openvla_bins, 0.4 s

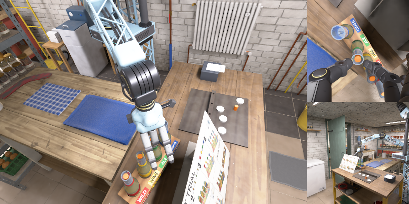R -9 127 636, 9 68 73, 34 67 -66, 24, tips 0 -25 176, 30 116 164, 0 23 178, -30 118 163. Base. Camera 776, -8 -67 -74

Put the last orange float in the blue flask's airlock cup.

129 122 129 128 128 128 51 128 125 128 128 130 126 128 132 128 128 129 127 128 128 128
